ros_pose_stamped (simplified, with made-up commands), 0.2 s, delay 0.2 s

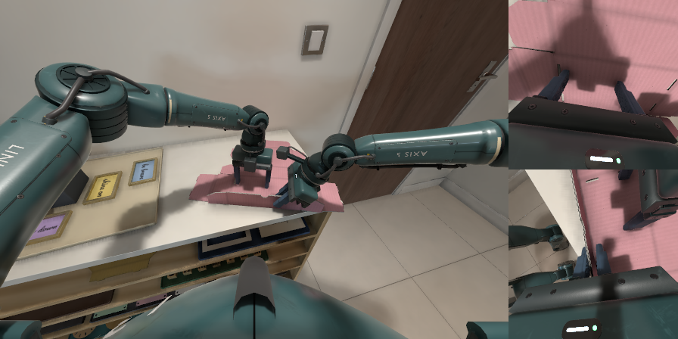R 412 -68 34, 8 49 -87, 99 -10 3, 12. L 499 6 15, -8 2 -100, -20 -98 0, 85. Base. Head 0 43. Camera 110 0 432, 73 0 -68, 0 -100 0
right_pose: {position: {x: 0.4117, y: -0.0677, z: 0.0343}, orientation: {x: -0.716, y: -0.649, z: -0.200, w: 0.162}}
right_gripper: {position: 0.0124}
left_pose: {position: {x: 0.4992, y: 0.0062, z: 0.0153}, orientation: {x: -0.994, y: 0.098, z: 0.041, w: 0.004}}
left_gripper: {position: 0.0846}
base: {forward: 0.0000, left: 0.0000, turn_left: 0.000}
head: {pan: 0.000, tilt: 0.751}

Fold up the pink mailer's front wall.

right_pose: {position: {x: 0.4070, y: -0.0678, z: 0.0308}, orientation: {x: -0.716, y: -0.649, z: -0.199, w: 0.163}}
right_gripper: {position: 0.0000}
left_pose: {position: {x: 0.4945, y: 0.0065, z: 0.0013}, orientation: {x: -0.993, y: 0.106, z: 0.052, w: 0.008}}
left_gripper: {position: 0.0847}
base: {forward: -0.0002, left: 0.0002, turn_left: 0.000}
head: {pan: 0.002, tilt: 0.751}
